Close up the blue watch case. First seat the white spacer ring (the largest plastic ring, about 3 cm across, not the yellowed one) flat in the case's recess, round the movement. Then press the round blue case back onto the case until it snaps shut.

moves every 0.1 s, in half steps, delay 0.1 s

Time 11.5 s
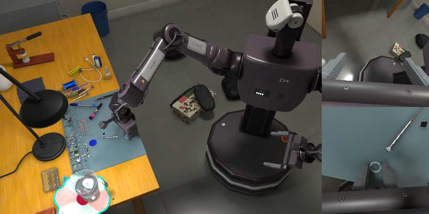C551 R453768430501600500434500575023e500685490 L592754402439561550533463587110e702729399

R498478514500514500500
R497474521500528500500
R496474529500548500500
R492476535500562500500e506490517
R491478537500568502500e510484517
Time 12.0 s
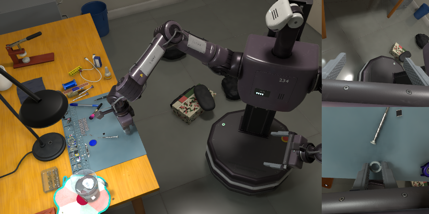C551 R451763436501600500458500591023e500685493 L592754402439561550533463587110e702729399

R493480539500570502500e510486517
R493486541500570500500e504492518
R491488543500570500500e503496520
R489492544502570500500e504496518
R491494543502570500500e506494515
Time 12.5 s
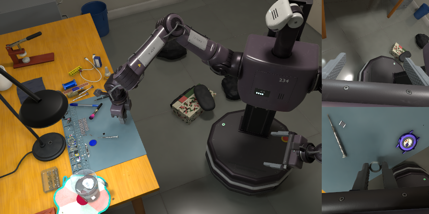C551 R448759447500600500523500597023e502681500 L592754402439561550533463587110e702729399

R491496541500570500500e506492517
R491498541500570500500e504498520
R491500543500570500500e502500518
R491502543502570500500e500502518
R493506537502564500500e496506517
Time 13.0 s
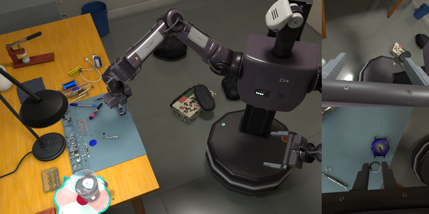C551 R445759458501600500578500562023e503680507 L592754402439561550533463587110e702729399

R492508531500556500500e500504514
R495508525500542500500e499504510
R500506514500528500500e497506506
R501504506
hold
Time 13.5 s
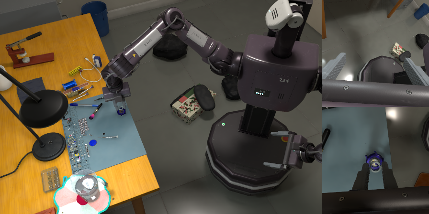C551 R443762464501600500597499526023e503682512 L592754402439561550533463587110e702729399

R502496502500500502500
hold
hold
R502506500
R502512500500498500500
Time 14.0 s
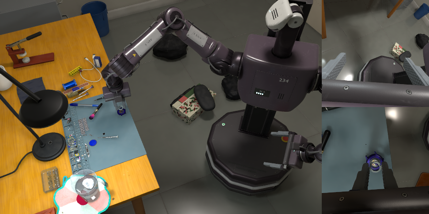C551 R443762464500600500597500525023e503682512 L592754402439561550533463587110e702729399

R502514500
R502514500500498500500
R502512500
R502508502
R502504502
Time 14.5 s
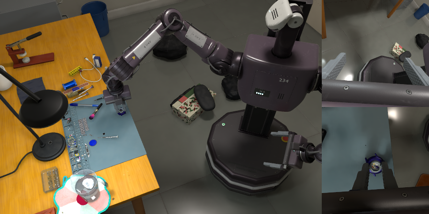C551 R443766464500600500596500527023e501683512 L592754402439561550533463587110e702729399

hold
R502500500
hold
hold
hold
hold
R502500502500500500506
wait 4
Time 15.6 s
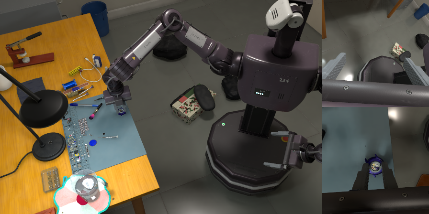C551 R443767464500600500596500527023e501684512 L592754402439561550533463587110e702729399

hold
R502496502
R502492502
R502488502
R502484502
R502482500
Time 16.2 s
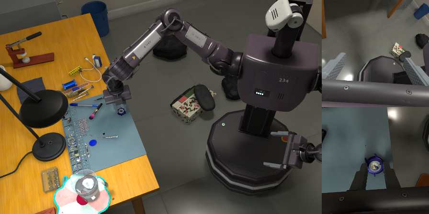C551 R443765464500600500596499527029e501683512 L592754402439561550533463587110e702729399

R502484500
R502490502
R502494502
hold
hold
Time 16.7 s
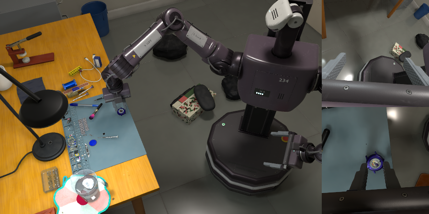C551 R443763464500600500596500527029e502682512 L592754402439561550533463587110e702729399

hold
R502498502500488500500
R502498502500476500500
R502498502500460500500
R502498500500446500500
R504498499498434500500
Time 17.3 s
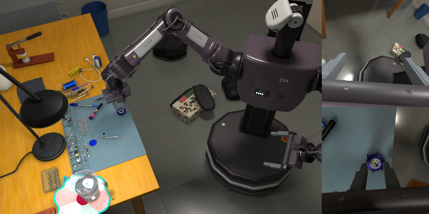C551 R443763464501600500590499543029e503681511 L592754402439561550533463587110e702729399

R502498500498428500500
R502496502500424500500e505494491
R502496502500422502500e499500496
R502498500498424502500
R502498500500426500500e499500494
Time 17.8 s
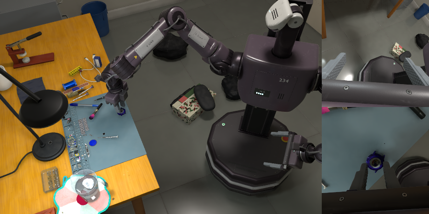C551 R443762464500600500536500593029e505679509 L592754402439561550533463587110e702729399

R502496500500430500500
R502498500500438500500e496504497
R504498501500454500500
R502498502500470500500e496504501
hold
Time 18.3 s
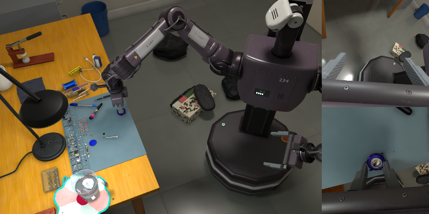C551 R443763464501600500484500599029e505678509 L592754402439561550533463587110e702729399

R502498502500496500500
hold
hold
R502498502498500500487
R502502502
R501504504
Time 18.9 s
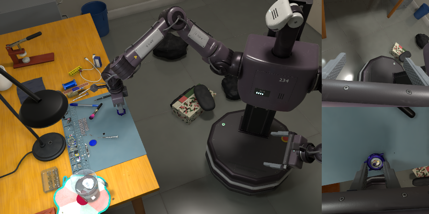C551 R443762464501600500477500597029e505679510 L592754402439561550533463587110e702729399

R501506504
R502506502
R504506501
R502506502
R502504502
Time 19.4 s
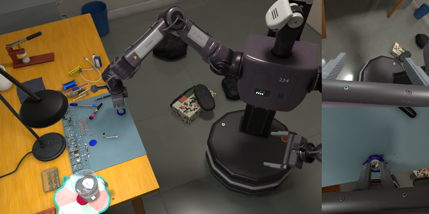C551 R443764464501600500477501597016e504680510 L592754402439561550533463587110e702729399

R502504502
R502504502
hold
R502502500
hold
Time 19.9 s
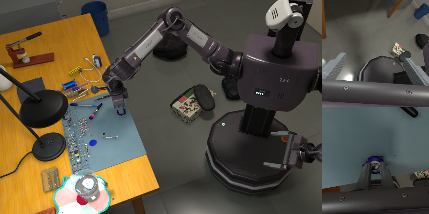C551 R443766464501600500477501597016e503680511 L592754402439561550533463587110e702729399

hold
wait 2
R502498500
hold
hold
R502498500
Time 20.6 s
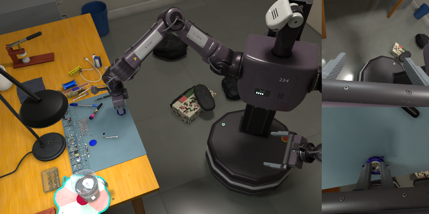C551 R443766464501600500477500597016e503681511 L592754402439561550533463587110e702729399

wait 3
R502500502
R502502502
R502504502
hold
R502506502
hold
hold
R502500502
R502494500
R497486490
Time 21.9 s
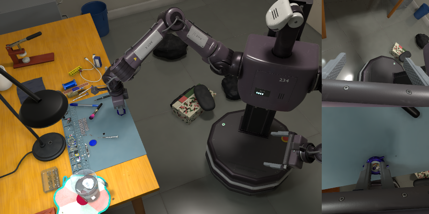C551 R443767464500600500477500597016e503681510 L592754402439561550533463587110e702729399

R489476479500500500526
R475472461500496502500
R460472443500490502500
R450478426500486500500
R445488414500486500500
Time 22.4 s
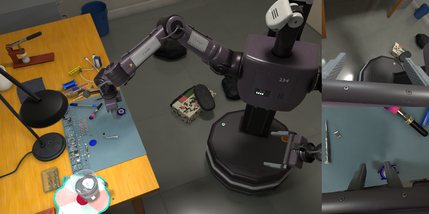C551 R436761453500600500473500596041e503680498 L592754402439561550533463587110e702729399

R442496411500484500500
R443500413498482500500
R448506420498484502500
R455510431498488502500e479604442
R468512452498490502500e478588471
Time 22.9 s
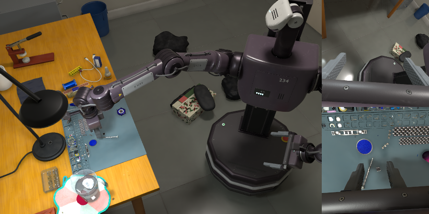C551 R421761429501600500458500591042e500699467 L592754402439561550533463587110e702729399

R478512472498494500500e483558496
R491506489498498500500e489526505
hold
hold
hold
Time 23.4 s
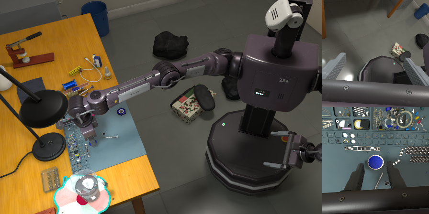C551 R417763423501600500455500589042e496711464 L592754402439561550533463587110e702729399

R502504504
R502512502
R502516502e501500504
R504514501e501496504
R504508503
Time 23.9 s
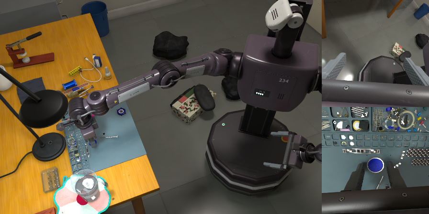C551 R416767423501600500455500589042e496711465 L592754402439561550533463587110e702729399

R504506501
R504506501
R504504501
hold
R504500503
hold
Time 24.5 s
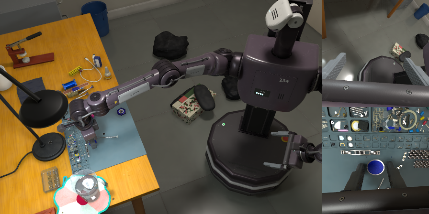C551 R416768423501600500455500589042e496710465 L592754402439561550533463587110e702729399

hold
R504500503500500500497
hold
hold
hold
R504500501500500500497
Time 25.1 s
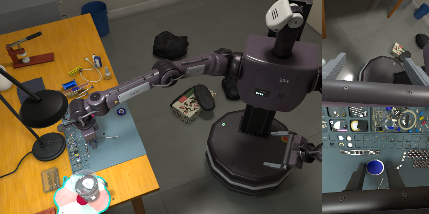C551 R416768423500600500455500589039e496710465 L592754402439561550533463587110e702729399

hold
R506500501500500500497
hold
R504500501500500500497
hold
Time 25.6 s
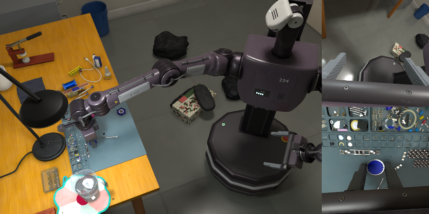C551 R416768423500600500455500589034e496710465 L592754402439561550533463587110e702729399

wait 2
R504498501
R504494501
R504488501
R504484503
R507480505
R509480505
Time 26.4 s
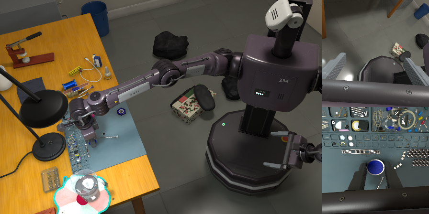C551 R416767423500600500455500589033e496709465 L592754402439561550533463587110e702729399

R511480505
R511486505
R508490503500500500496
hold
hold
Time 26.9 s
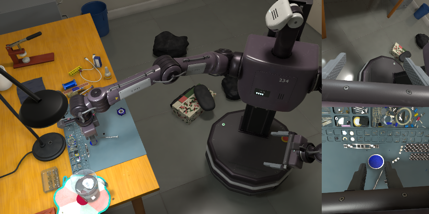C551 R418763424500600500455500589031e498705466 L592754402439561550533463587110e702729399

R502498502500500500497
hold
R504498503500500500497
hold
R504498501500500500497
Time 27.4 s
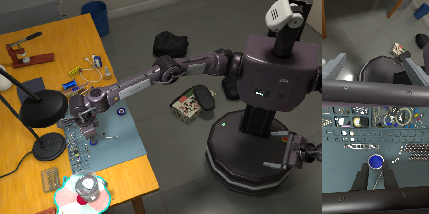C551 R417763424501600500455500589025e497706466 L592754402439561550533463587110e702729399

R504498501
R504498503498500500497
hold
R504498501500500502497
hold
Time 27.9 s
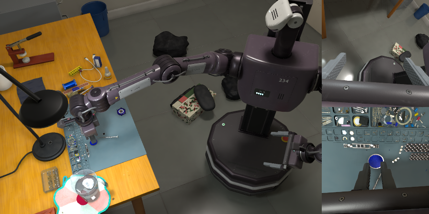C551 R418763424501600500455501589019e497705466 L592754402439561550533463587110e702729399

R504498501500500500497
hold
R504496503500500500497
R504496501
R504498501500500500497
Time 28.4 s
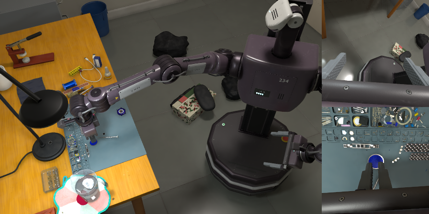C551 R418763424501600500455500589010e498705466 L592754402439561550533463587110e702729399

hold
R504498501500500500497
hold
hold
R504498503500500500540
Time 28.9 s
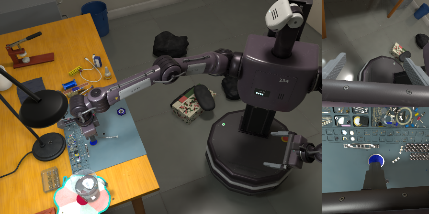C551 R418763424501600500455500589000e497705466 L592754402439561550533463587110e702729399

R502498504500500500540
R502498502500500500540
R504498501500500500540
R504498503500500502540
R504496503498500502536
hold
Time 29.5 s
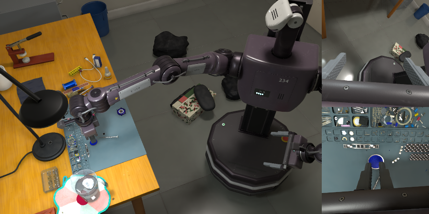C551 R418764424500600500455500589020e498705466 L592754402439561550533463587110e702729399

R504498501500500500500
hold
hold
hold
hold
hold
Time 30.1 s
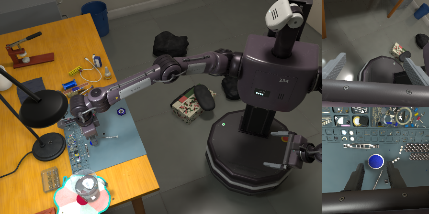C551 R418764424500600500455500589042e498705466 L592754402439561550533463587110e702729399

R502504502
R500512502
R500516502
R500514502
R502510502
R502508502
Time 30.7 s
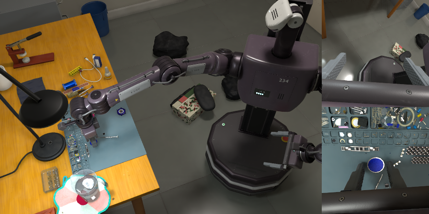C551 R417766424500600500455500589042e497707466 L592754402439561550533463587110e702729399

hold
R504502503
R504502501
hold
hold
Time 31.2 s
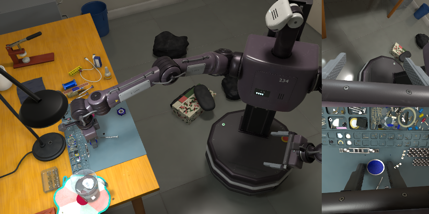C551 R417768424500600500455500589042e497707466 L592754402439561550533463587110e702729399

hold
R504502501498500500497
R504502501498500500496
R504502503500500500500
hold
R504502501500500500497
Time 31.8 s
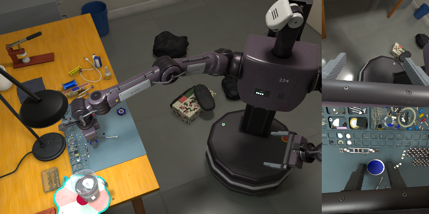C551 R417768424500600500455500589039e497707466 L592754402439561550533463587110e702729399

hold
R504502499500500500497
hold
R504502501500500500497
hold
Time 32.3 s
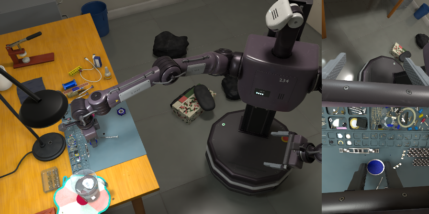C551 R417768424499600500455500589034e497707466 L592754402439561550533463587110e702729399

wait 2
R504498503
R504496503
R504494501
R504492501
R506490501
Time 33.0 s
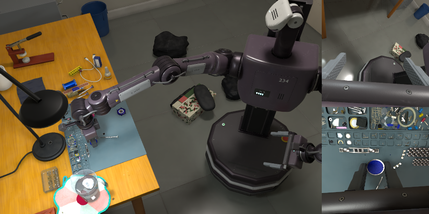C551 R417768424500600500455500589033e497706466 L592754402439561550533463587110e702729399

R506490501
R506492499
hold
R506496501
hold
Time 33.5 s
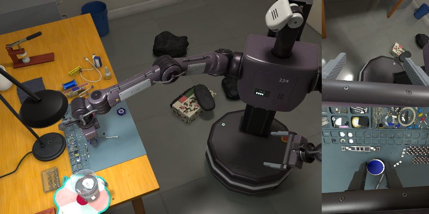C551 R417767424500600500455500589033e497705466 L592754402439561550533463587110e702729399

hold
hold
R508498499500496500500 L484496502497498506460
R516498496500494500500 L464492505492498513460
R526496495500490500500 L439486510487496522460
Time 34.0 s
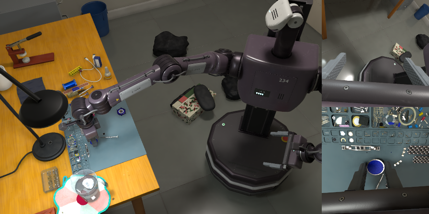C551 R418767423500600500454500589033e498705466 L590754402437561549533464587110e702730399

R531494492500488500500 L419482510483494528500
R529494492500488500500 L423484510483494526500
R524496495500490500500 L437486508487494522460
R516496496500492502500e505504489 L444486505488494520467
R520496496498492502500e499524478 L444486507489494522500
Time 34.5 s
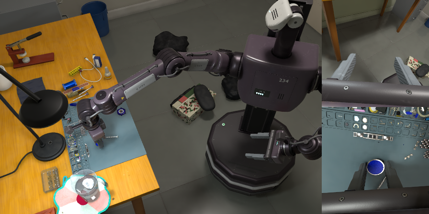C551 R424766421500600500446500584033e501697467 L571750404424552538535484592066e696734396

R536500495498490498500e500516484 L424484508483494526500
R546500498500486498500e506492499 L399478511478492535500
R544496498502482500500e506494497 L381474515475492541500
R544494498502480500500e504496499 L379474515475490541500
R544498496502482500500 L378474511475490541500
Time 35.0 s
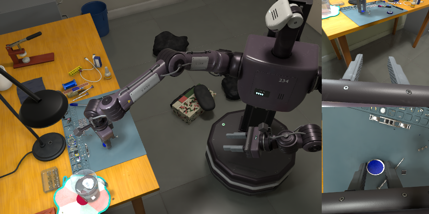C551 R433766420500600499436500577033e502696466 L547745406410534526531509595047e683740392

R544498498500482500500 L381474513473490542500
R546496498500480500500 L387478514475490539500
R546498496500482500500e500484518 L399484513478492535500
R542498495500484500500e498490514 L420488508485494524500
R538498495500486500500 L446494505493496511500
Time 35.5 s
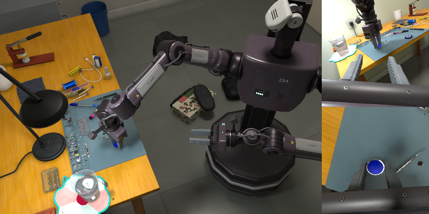C551 R444766419499600500423500564033e503689473 L515740409401505514515539591047e658750392

R532496498500488500500 L472496506
R524496499500492500500 L492498503
R514498498500496500500
hold
hold
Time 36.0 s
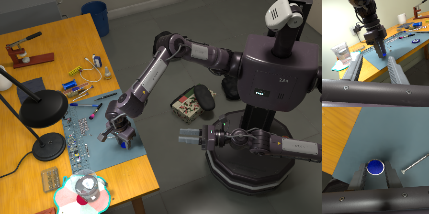C551 R451766418499600500417500556033e503687477 L507739410401500512511542590047e651751394

hold
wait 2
L502496502
L504496501
hold
hold
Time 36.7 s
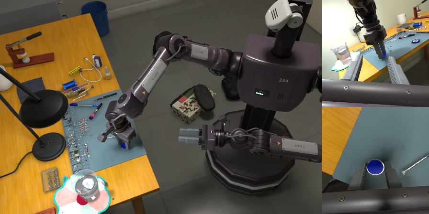C551 R451766417500600500417500556033e503687476 L507739410401500512511542590047e651751394

R508488503498496500500 L500498502
R516476502494492503500 L498498502
R528462500489488505500 L494496503
R540452499485484506500 L490496503
R552446495483480506500 L486498504
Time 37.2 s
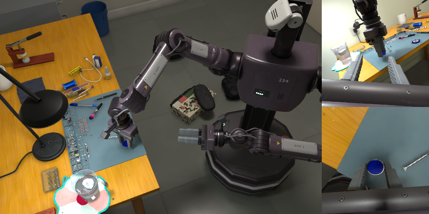C551 R454762417498600495414501552033e503683483 L506739410401500512511542590047e650751394

R562446492481478506500 L486498504
R567448489479476507500 L484498504
R569452489479476509500 L484498504
R571458487481478508500 L484500502
R573462487481478506500e492516549 L486500502
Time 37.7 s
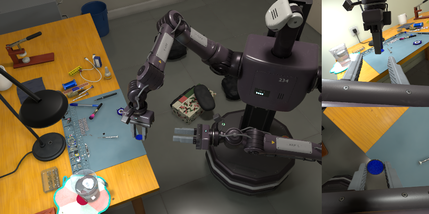C551 R470748415494597476405502532033e503680503 L502739411401500512511542590047e645750395

R569466489481478506500 L488500502
R562472492483480506500 L489498505
R548480494488486503500 L492498503
R532488496492492503500 L496498501
R518494498496496501500
